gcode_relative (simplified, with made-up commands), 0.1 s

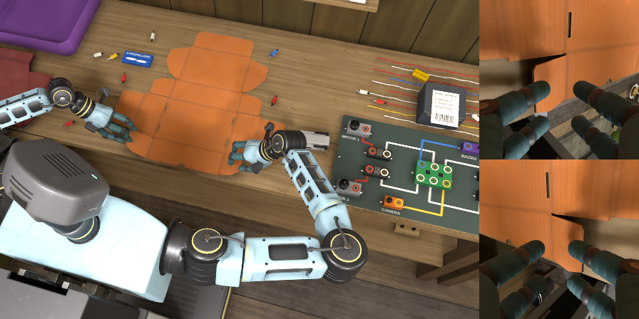R 399 -205 64, 0 60 -80, 0 -80 -60, 19, tips 19 -20 131, 19 16 130, -19 15 130, -19 -20 131. L 397 145 65, 0 -60 -80, 0 -80 60, 19, tips 19 20 131, 19 -15 130, -19 -17 130, -19 20 131. Base. Camera -65 -378 1181, 38 14 -91, 26 -96 -4

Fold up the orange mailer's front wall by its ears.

T1 G91 G1 X-2.0 Y-0.3 Z-9.2 A-0.7 B0.1 C0.0 S23.2
T2 G91 G1 X-2.9 Y0.7 Z-10.0 A1.1 B0.1 C0.1 S22.8
